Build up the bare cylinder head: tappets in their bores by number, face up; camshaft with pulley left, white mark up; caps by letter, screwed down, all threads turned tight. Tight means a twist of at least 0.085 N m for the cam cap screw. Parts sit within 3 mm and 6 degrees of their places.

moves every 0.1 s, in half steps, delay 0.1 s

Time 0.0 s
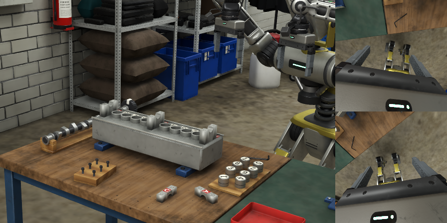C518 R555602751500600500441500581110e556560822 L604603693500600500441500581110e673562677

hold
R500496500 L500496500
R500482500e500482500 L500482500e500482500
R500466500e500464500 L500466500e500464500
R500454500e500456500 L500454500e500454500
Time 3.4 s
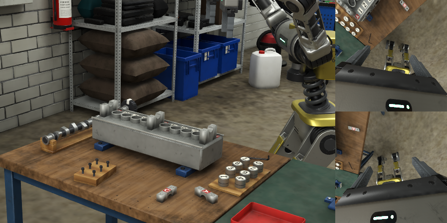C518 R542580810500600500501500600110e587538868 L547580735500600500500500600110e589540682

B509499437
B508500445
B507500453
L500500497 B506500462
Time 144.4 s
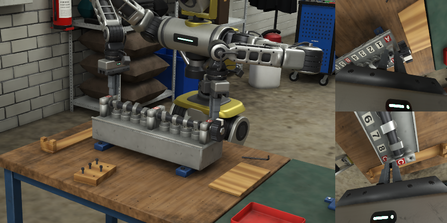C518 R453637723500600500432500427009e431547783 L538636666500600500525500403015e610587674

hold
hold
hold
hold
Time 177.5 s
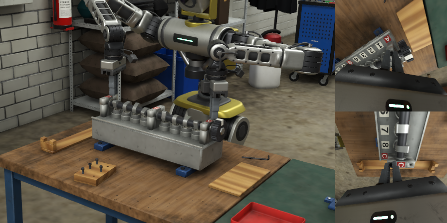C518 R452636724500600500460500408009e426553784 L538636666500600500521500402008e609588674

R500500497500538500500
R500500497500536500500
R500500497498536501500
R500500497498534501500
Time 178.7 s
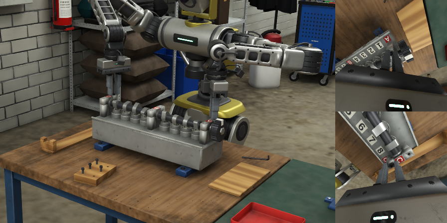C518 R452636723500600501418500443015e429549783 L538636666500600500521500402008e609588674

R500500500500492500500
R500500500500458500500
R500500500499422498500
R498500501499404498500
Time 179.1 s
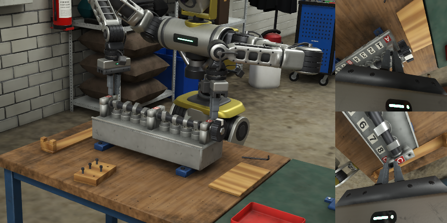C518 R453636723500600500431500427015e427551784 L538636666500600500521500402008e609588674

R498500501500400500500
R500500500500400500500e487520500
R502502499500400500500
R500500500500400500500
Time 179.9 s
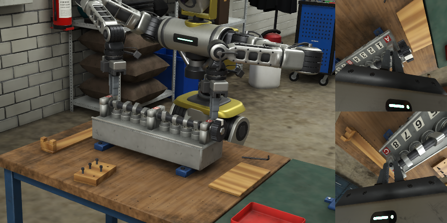C518 R452636723500600500549500413015e422559785 L538636666500600500521500402008e609588674

hold
R500500500500502500485
hold
hold
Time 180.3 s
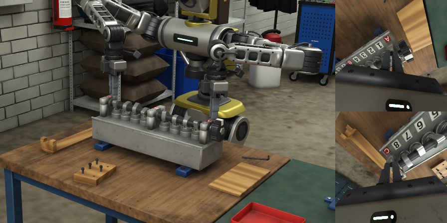C518 R452636723500600500550500413009e422559785 L538636666500600500521500402008e609588674

hold
R500500500500518500500
R500500500500552500500e510484499
R500500500500566500500
R500500500500556500500
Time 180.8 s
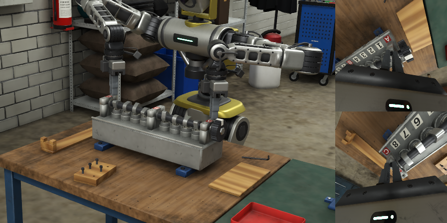C518 R452636723500600500528500404009e423557785 L538636666500600500521500402008e609588674

R500500500500542500500
R500500500500538500500
R500500500500538500500
R502500499500536500500
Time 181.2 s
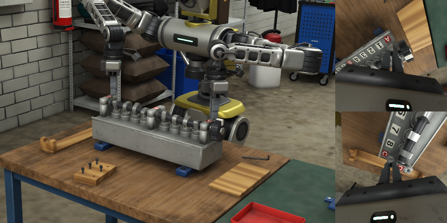C518 R452636723500600500499500400009e424555784 L538636666500600500521500402008e609588674

R502500499500528500500
R502500499500514500500
hold
hold
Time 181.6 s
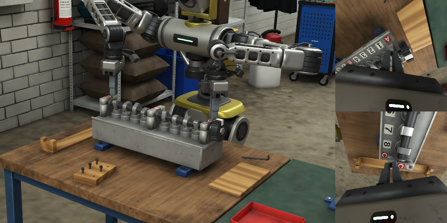C518 R452636723500600500478500402009e425554784 L538636666500600500521500402008e609588674

R500500500500516500500
R502500499500532500500
R502500499500538500500
R502500499498540501500
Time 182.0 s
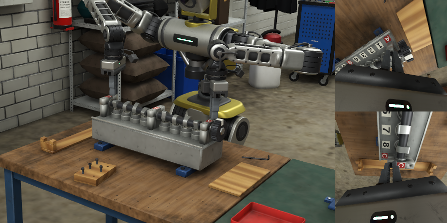C518 R452636724500600501464501407009e426553784 L538636666500600500521500402008e609588674

R500500497498540501500
R500500497500538500500
R499500498500524500500
R499500498
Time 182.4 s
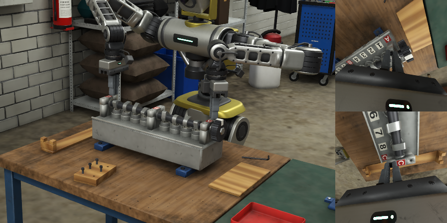C518 R452636723500600501440501420009e427551784 L538636666500600500521500402008e609588674

hold
hold
R499500498500512500500
R499500498500522500500
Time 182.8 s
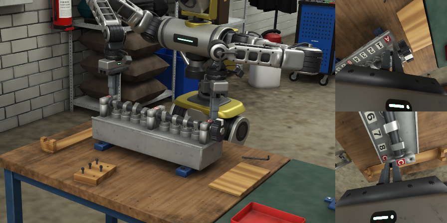C518 R452636723500600501438500422009e427551784 L538636666500600500521500402008e609588674

R499500498498526501500
R499500498497526500500
R499500498499518498500
R499500498500506500500
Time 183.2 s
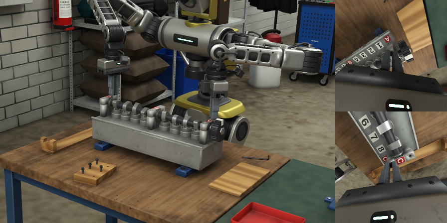C518 R452636723500600500425500434009e428550784 L538636666500600500521500402008e609588674

hold
hold
R499500498500500500510
R499500498500500500506
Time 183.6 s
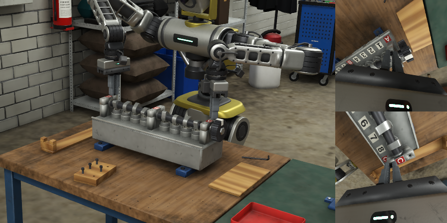C518 R452636723500600501424501435009e428550784 L538636666500600500521500402008e609588674

hold
hold
R501500502498474501500
R501500502500430500500
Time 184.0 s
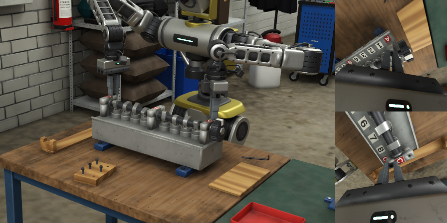C518 R452636723500600500425500434015e428550783 L538636666500600500521500402008e609588674

R500500500500400500500e484520503
R499500498500390500500
R500500500500388500500
R500502500500388500500
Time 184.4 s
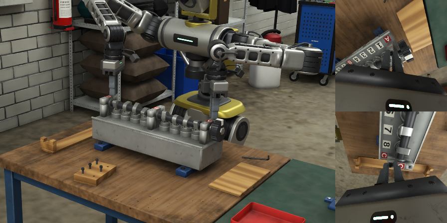C518 R452636723500600500488500401015e425554784 L538636666500600500521500402008e609588674

R500500500500386500500
R500500500500386500500e487520503
R500500500500388500500
R501500502502388499500
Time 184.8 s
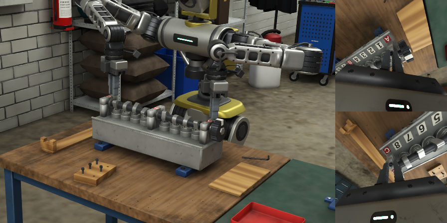C518 R452636723500600500566500425015e422560785 L538636666500600500521500402008e609588674

R500500500502388499500
R500500500500388500500e491516502
R500500500499388498500
R500500500500388500500
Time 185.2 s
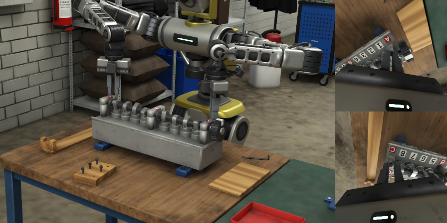C518 R452636723500600500600500499015e420564785 L538636666500600500521500402008e609588674

R500502500500388500500
R500500500500388500500e496512501
R500500500500388500500
R500500500500388500500
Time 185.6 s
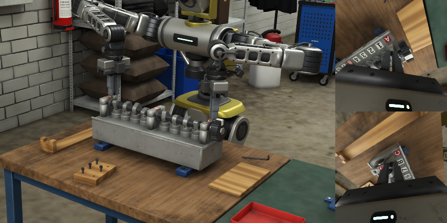C518 R452636723500600500568500573015e418568785 L538636666500600500521500402008e609588674

R500500500502412499500
R500500500500456500500
hold
hold
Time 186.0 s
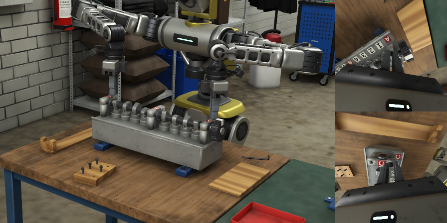C518 R452636723500600500524500597015e417571785 L538636666500600500521500402008e609588674

hold
R498498501
R500498503500500500485
hold
hold
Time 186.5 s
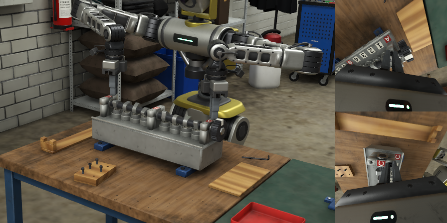C518 R452636723500600500524500597008e417571785 L538636666500600500521500402008e609588674

hold
R500500500502508499500
R500500500500542500500e504488499
R500500500500578500500
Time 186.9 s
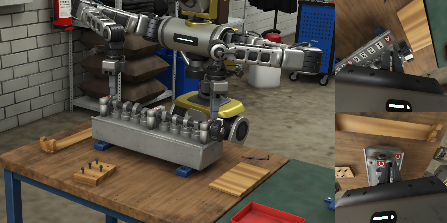C518 R452636724500600500529500596008e417571785 L538636666500600500521500402008e609588674

R500500500500596500500
R500500500500602500500
R500500500500602500500e507482499
R500500500500602500500
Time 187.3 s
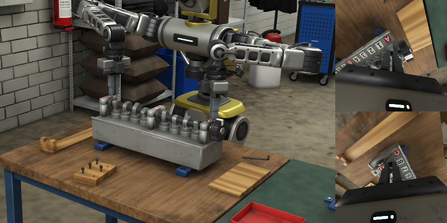C518 R452636724500600500584500554009e418568785 L538636666500600500521500402008e609588674

R500500500500600500500
R500500500500600500500
R500500500500600500500e510478499
R498500501500602500500
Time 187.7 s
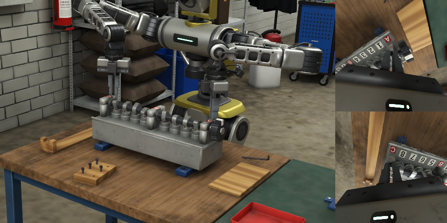C518 R452636723500600500599500483009e419565785 L538636666500600500521500402008e609588674

R500500500500602500500
R500500500501600502500
R497500500501600502500
R500500500500596500500
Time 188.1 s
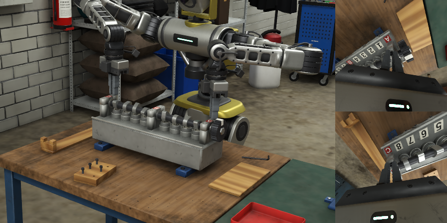C518 R452636723500600500561500421008e421560785 L538636666500600500521500402008e609588674

R500500500500576500500e510480499
R500500500500552500500
R500500500501542502500
R500500500501538502500
